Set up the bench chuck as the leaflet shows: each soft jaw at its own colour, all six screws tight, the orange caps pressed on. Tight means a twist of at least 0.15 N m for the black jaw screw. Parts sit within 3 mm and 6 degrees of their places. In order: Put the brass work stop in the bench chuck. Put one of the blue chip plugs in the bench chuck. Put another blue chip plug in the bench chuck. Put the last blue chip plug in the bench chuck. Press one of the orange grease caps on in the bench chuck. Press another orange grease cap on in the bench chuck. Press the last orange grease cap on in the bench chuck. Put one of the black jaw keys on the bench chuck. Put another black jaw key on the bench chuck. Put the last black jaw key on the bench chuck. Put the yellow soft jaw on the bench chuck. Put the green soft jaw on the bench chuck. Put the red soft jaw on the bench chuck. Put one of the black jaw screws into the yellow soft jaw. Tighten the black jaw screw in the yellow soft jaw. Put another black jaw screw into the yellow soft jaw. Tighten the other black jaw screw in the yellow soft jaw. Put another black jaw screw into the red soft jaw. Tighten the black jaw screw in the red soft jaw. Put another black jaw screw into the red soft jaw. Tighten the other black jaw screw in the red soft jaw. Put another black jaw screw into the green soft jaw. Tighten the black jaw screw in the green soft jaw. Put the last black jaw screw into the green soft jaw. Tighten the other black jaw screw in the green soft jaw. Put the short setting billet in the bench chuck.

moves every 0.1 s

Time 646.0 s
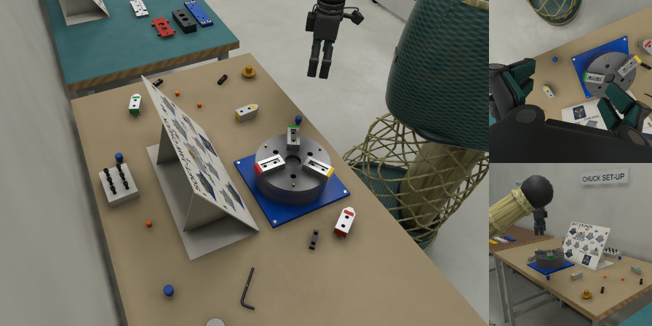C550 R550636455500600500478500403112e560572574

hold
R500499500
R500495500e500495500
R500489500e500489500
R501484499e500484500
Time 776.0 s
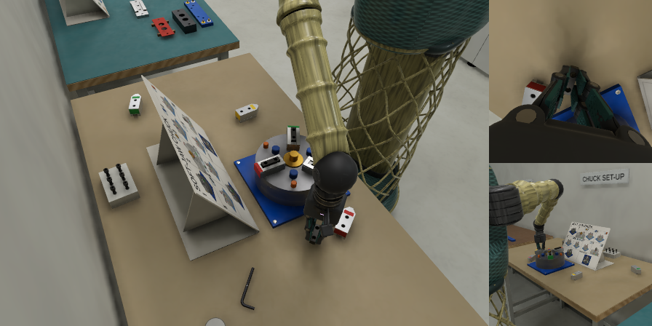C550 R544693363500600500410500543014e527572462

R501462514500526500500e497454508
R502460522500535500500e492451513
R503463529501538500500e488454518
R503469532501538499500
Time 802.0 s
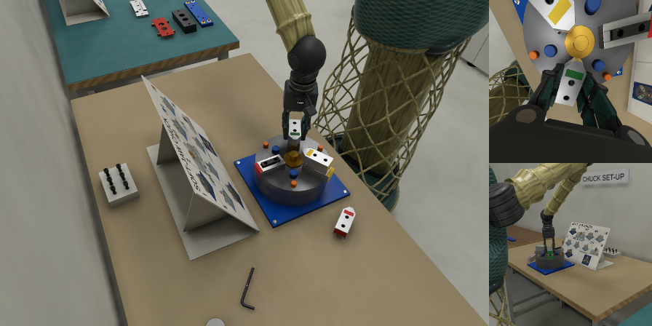C550 R535671428500600500400500508033e492532506

hold
R501499500
hold
R500499500
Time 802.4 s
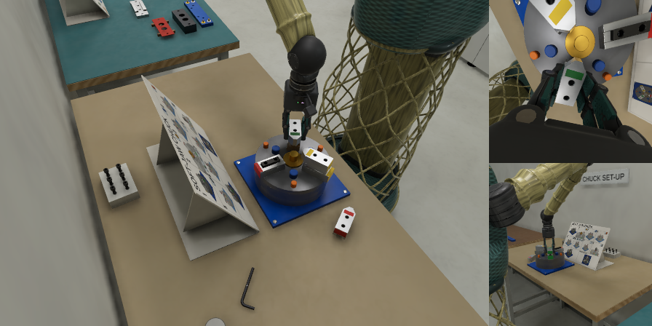C550 R535671428500600499400500508033e492532507

hold
hold
hold
R500500500500500500516
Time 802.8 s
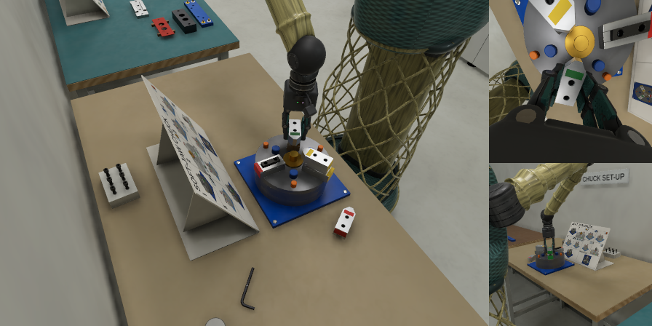C550 R535671428500600499400500508034e492532507

R500500500
hold
hold
hold
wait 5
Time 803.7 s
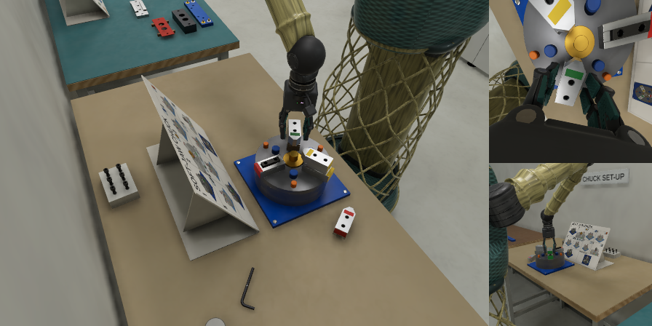C550 R535671428500600499400500508050e492532507

R500494501
R500486501
R500476501
R500469501
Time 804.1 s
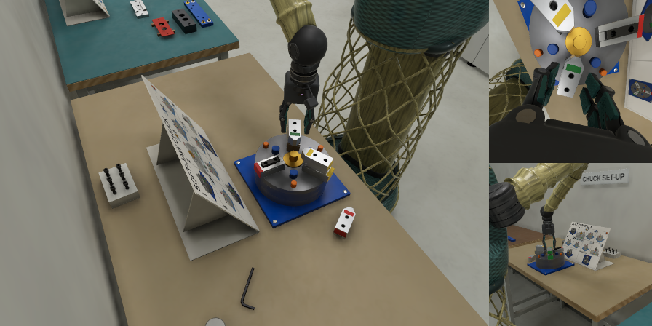C550 R534663428500600499400500508050e492529509

R500473500
R501482500501500500500
R500491499
hold
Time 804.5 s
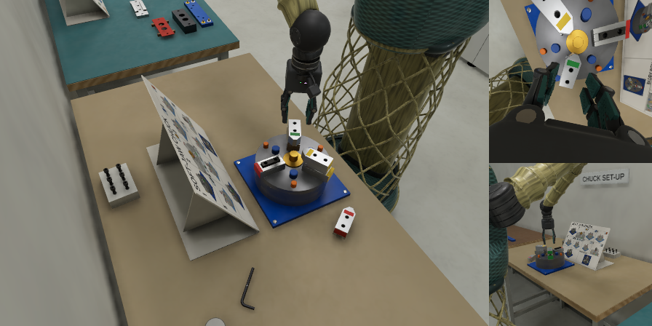C550 R534656428500600500400500508050e492524513

hold
hold
B501500501
B508500510
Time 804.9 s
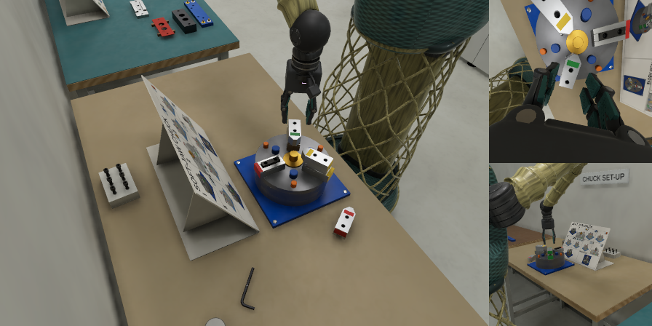C550 R535656428500600500400500508050e492524513

B521500526
R500502497 B534501542
B541502552
B541502551
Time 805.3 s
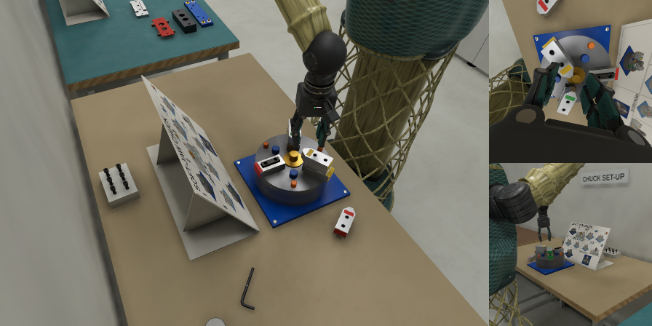C550 R540657403500600500400500495050e487524486

B536502543
B525501530
hold
R499498503
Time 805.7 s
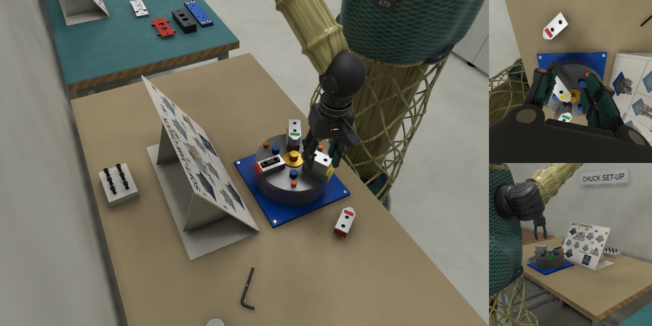C550 R545657391500600500401500488050e486524465

hold
hold
hold
R501498497500494500500
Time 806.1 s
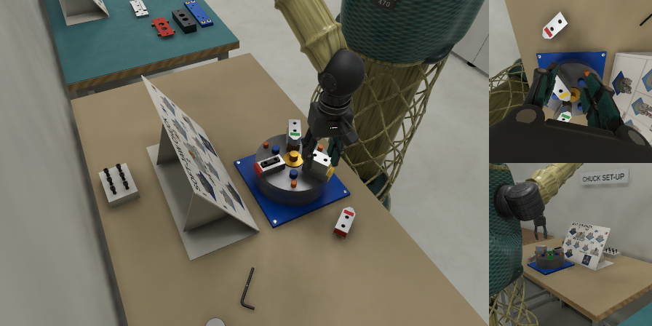C550 R545656391500600500401500487050e486524465

R503495497500487500500
R506496493500477500500
R508500486500467500500
R511505479500461500500
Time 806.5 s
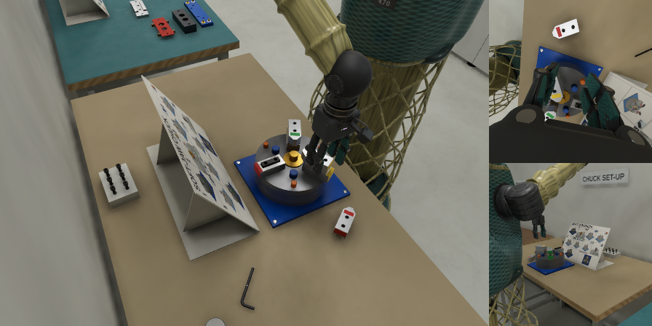C550 R547655387500600500414500448050e484529464

R514509476500457500500
R516512473500456500500
R518515471499456500500
R517520471499455500500
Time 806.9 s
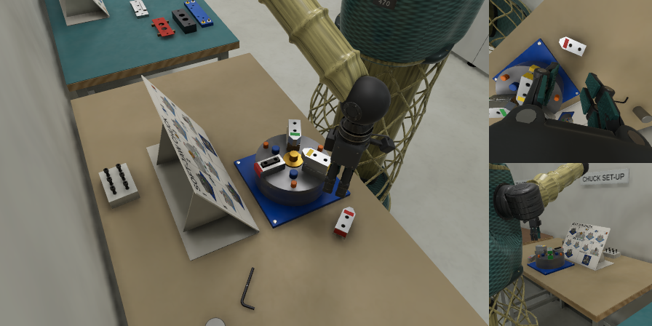C550 R554661374500600500465500406050e486542455

R516524473499455500500
R513529478499456500500
R510532483499456500500e511530483
R507532489499456501500e508528487
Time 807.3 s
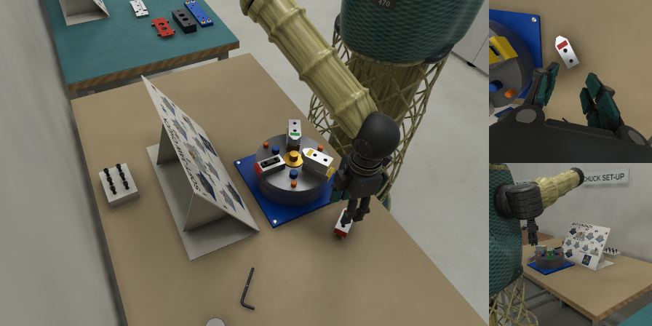C550 R559674365500600501533501405050e491557446

R505529493499456501500e503528492
R502524497499459500500e501523495
R501519499499463500500
R500513499499473500500
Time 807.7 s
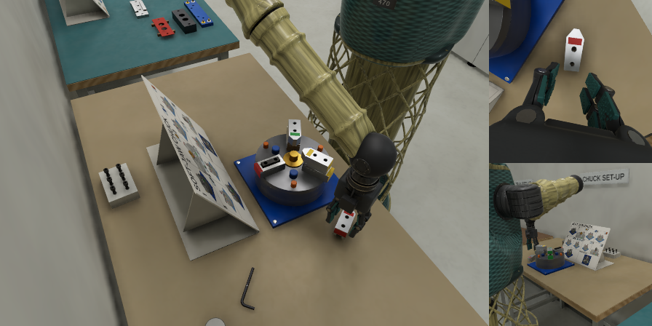C550 R560684364500600500580500440050e492567443

R501508500500483500500
R500504500500492500500
hold
hold
hold
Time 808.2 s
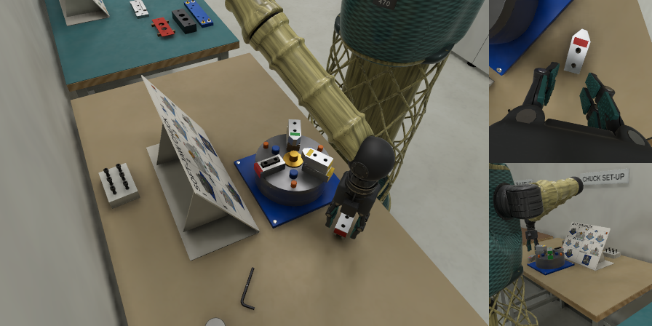C550 R560686364500600500586500449050e492569443

R504501505
R507504511
R510508517
R512512520500499500500
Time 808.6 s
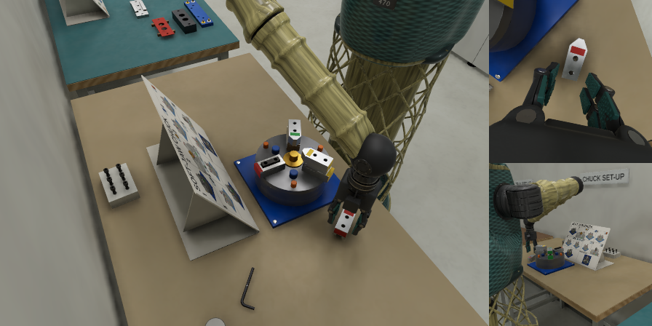C550 R563688368500600500586500449050e492569443

R510518516
R506523510
R503521504
R501515501
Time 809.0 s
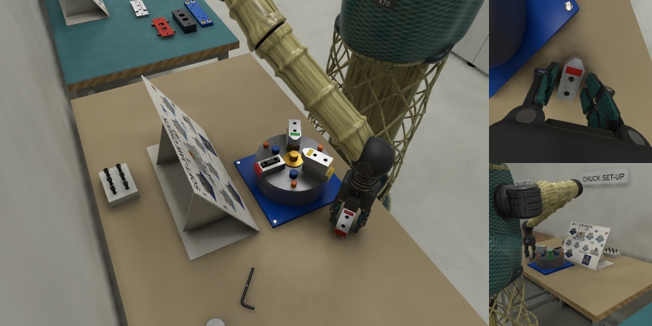C550 R566697373500600500586500450050e493573442

R500507500
R500502500
hold
hold
R501499500500500500460
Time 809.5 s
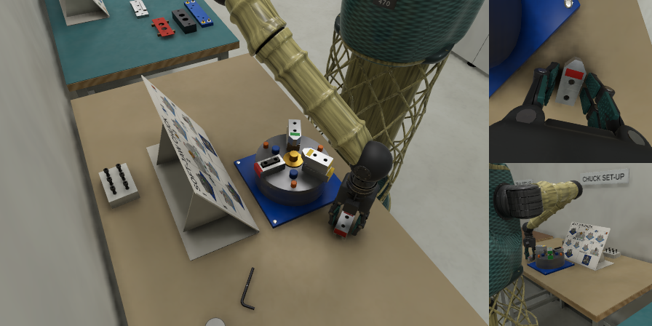C550 R566699373500600500586500450050e493575442

R501499500500500500460
R500500500500500500460
R500500500500500500464
hold
hold
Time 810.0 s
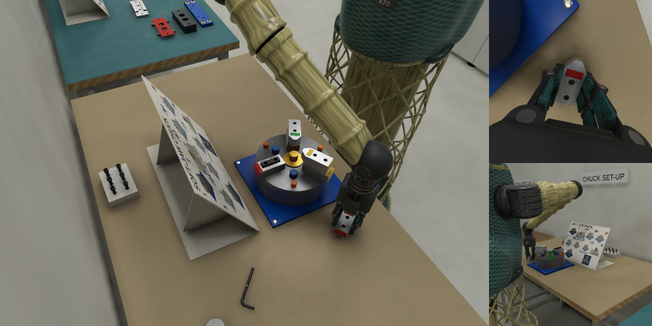C550 R566699373500600500586500450033e493575442

hold
hold
R500493501
R499484501
R497469500500502500500
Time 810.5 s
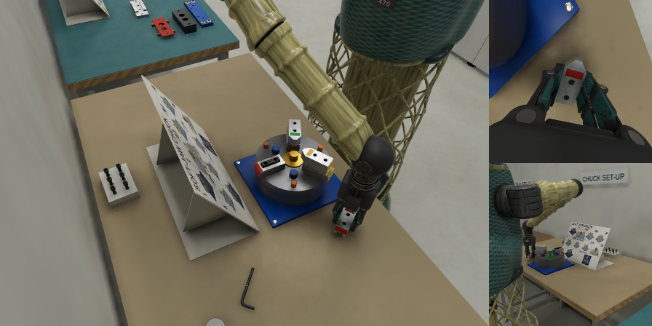C550 R566694373500600500586500449033e492573443

R494457502500505500500
R483450504500509500500
R471449506501512500500
R457460509501514500500
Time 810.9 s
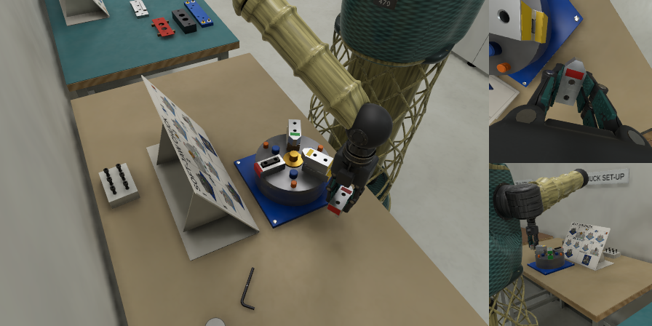C550 R556673375500600500578500437033e485559450

R447473512501515500500
R442483517501515500500
R442487522500514500500
R449490533500514501500
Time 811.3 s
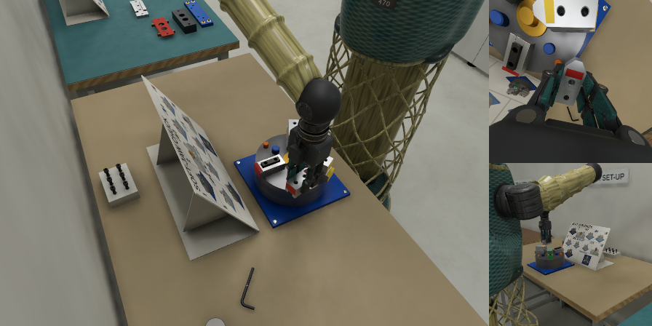C550 R531666384500600500562500421033e471552467

R458491542501515501500
R470494545501514500500
R481498542501512500500
R490504530501508501500
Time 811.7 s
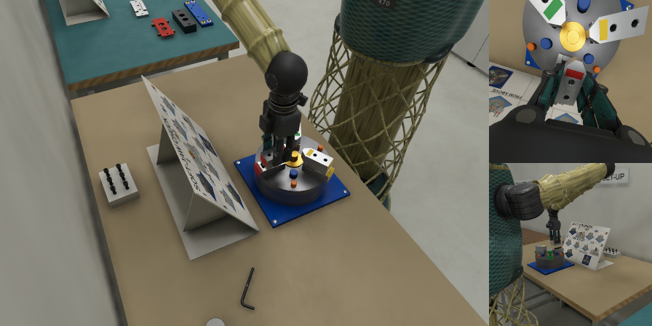C550 R520664403499600500545500411033e460547486

R496507516501505501500
R499505506501503500500
hold
hold
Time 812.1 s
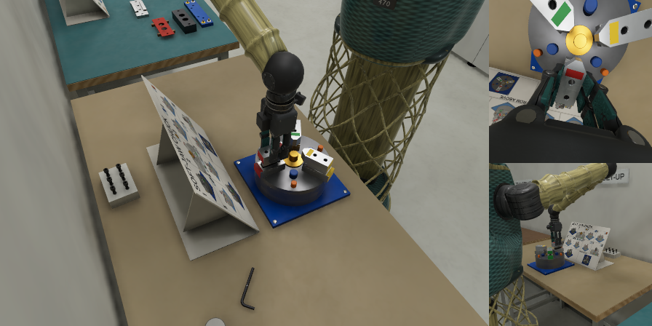C550 R519666405499600501542501409033e458547489

hold
R502502498505499502500
R503504496511499505500
R503505494513500506500
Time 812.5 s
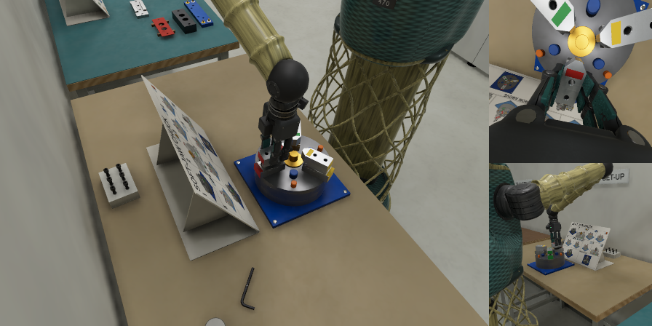C550 R519668405495599511542512410033e462547483

R503504494512500506500
R502503498507500504500
R500502501
R499501503
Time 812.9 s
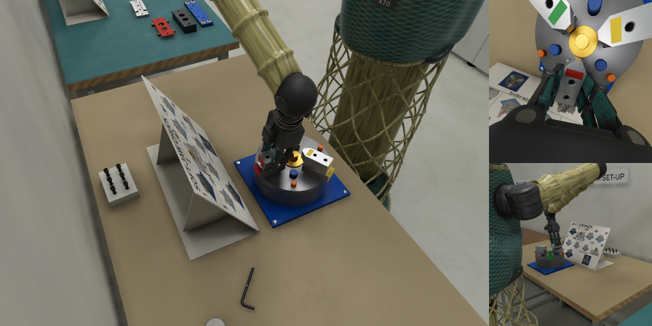C550 R520669404491598520541522412033e467547475

R499500504499500500500
R498501504494500497500
R498502505489500494500
R498503505487500493500
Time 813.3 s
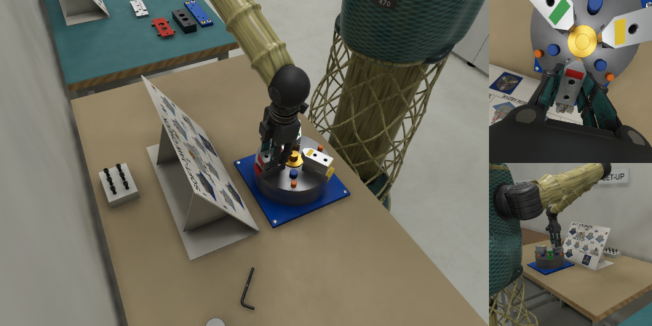C550 R519670405496600508543509410033e462548481

R499504503489500495500
R500503501495500497500
R501501500499500499500
hold
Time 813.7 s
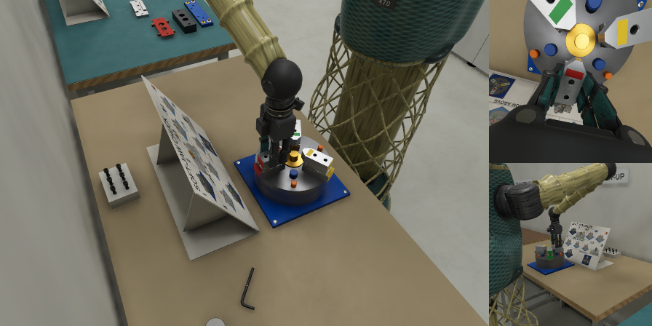C550 R519671405500600500543500410033e458549487

R501501500
R500499500500500500500
hold
hold
hold
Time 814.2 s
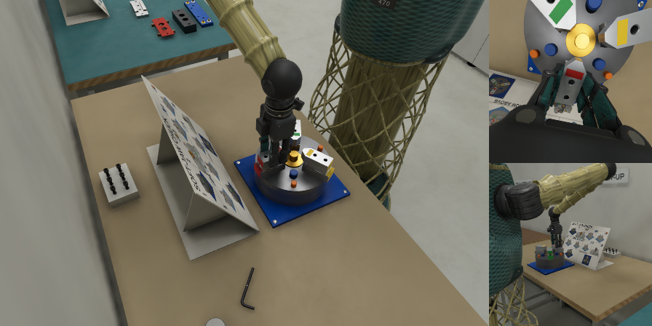C550 R519671406500600500543500410033e458549487

R500499500500500500515
R500500500500500500509
hold
hold
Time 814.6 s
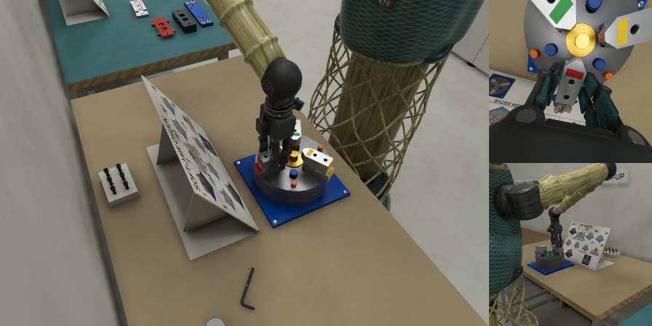C550 R519671406500600500543500410043e458549487

hold
hold
R501492500
R500483500
R497467500500501500500
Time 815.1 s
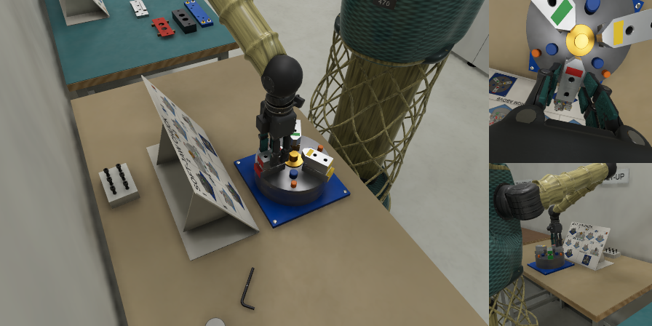C550 R519667405500600500543500409043e458547489

R491454501500504500500
R479447504500508500500
R465448505500512500500
R452455506501515500500
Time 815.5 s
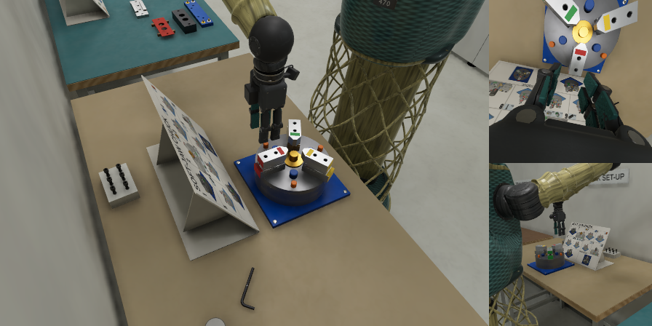C550 R509646407500600499532500405043e456536502

R444464507501517499500
R439473507500518500500
R436478507500517500500
R435482508501517500500
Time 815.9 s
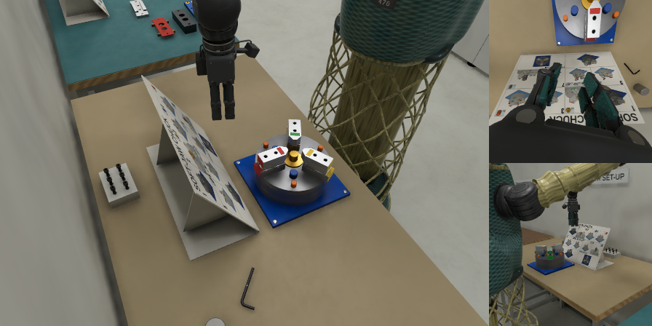C550 R483633410501600499506499400043e451534519

R435484508501518501500
R435486507500518501500
R435486508500518501500
R434487508500517501500
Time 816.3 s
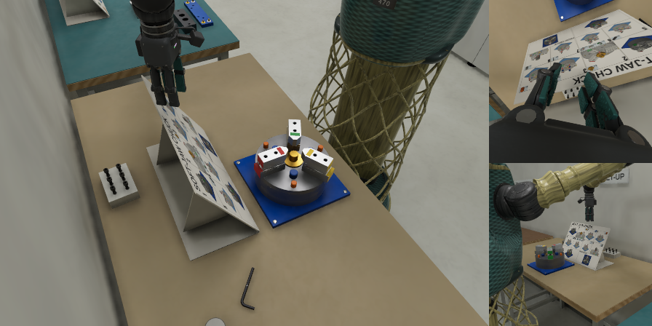C550 R454626414501600500479500402043e449535530

R434489508500517501500
R438499507501518501500
R443512506501518501500
R449526505500517501500
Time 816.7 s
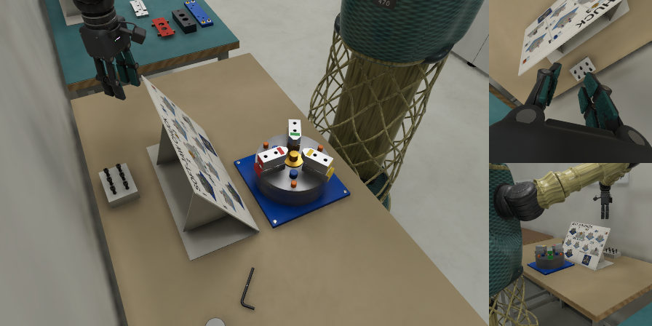C550 R427625418501600500454501411043e447538533

R456539504500517501500
R465551504500518501500
R474560502500518501500
R482566501500518501500
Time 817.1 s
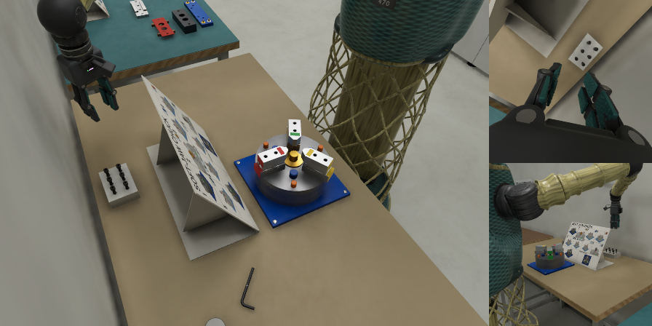C550 R410646420501600500432501427043e445549528

R489567501500517502500
R494562501500516502500
R498554500499515501500
R500540499499511501500
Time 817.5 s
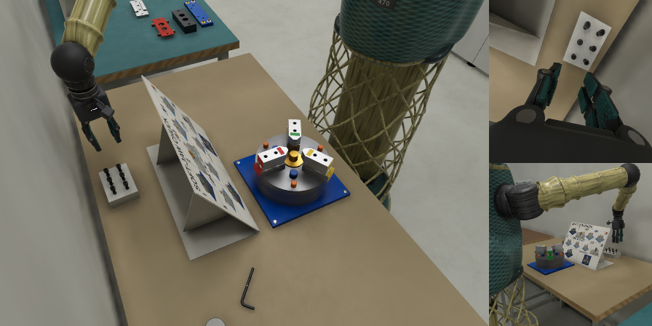C550 R406673421501600501416501446043e444560521

R501526499500507501500
R502512499
hold
R501499500499500500500
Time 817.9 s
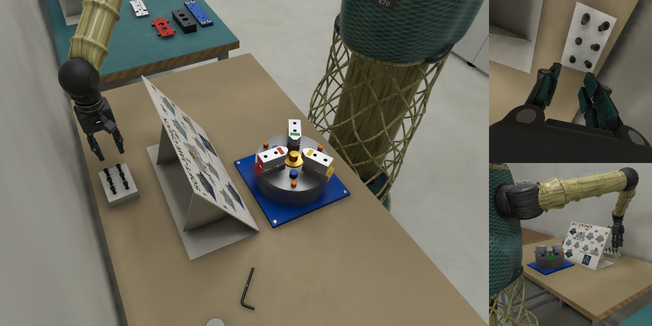C550 R406680420500600501413500452043e444564519

hold
R501500500500500500478
hold
hold
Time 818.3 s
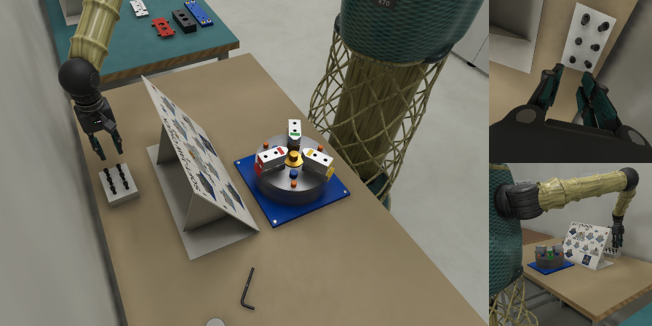C550 R406680421500600500412500452024e444564519

hold
hold
R503500497
R506502493
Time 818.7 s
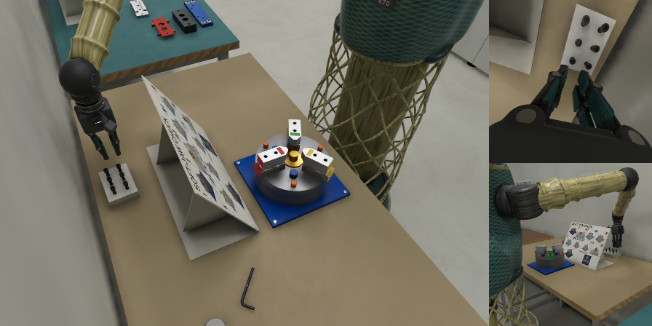C550 R407680420500600500412500452021e444564518

R509506490
R510510488500501500500
R509514490
R506517493
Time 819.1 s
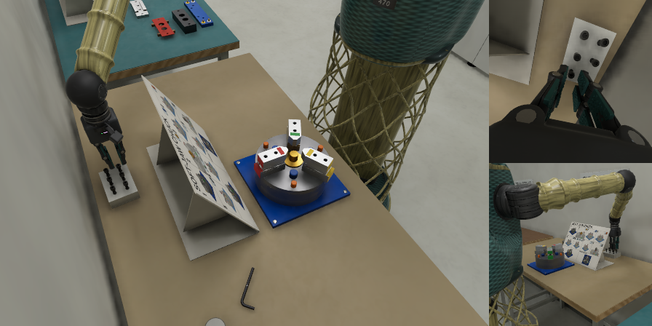C550 R410686415500600500412501453021e445566514

R503514496
R501509499499501501500
R501504501
R501501501500500500500
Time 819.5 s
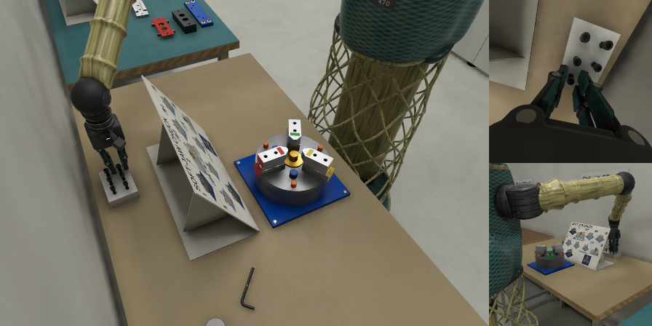C550 R411689415500600500412500453021e445569512

hold
hold
hold
hold
R501498499
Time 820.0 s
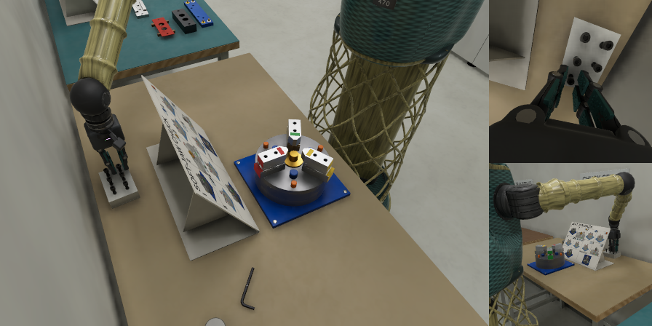C550 R411689415500600500412500453021e445569512

hold
hold
hold
R501500500500500500479
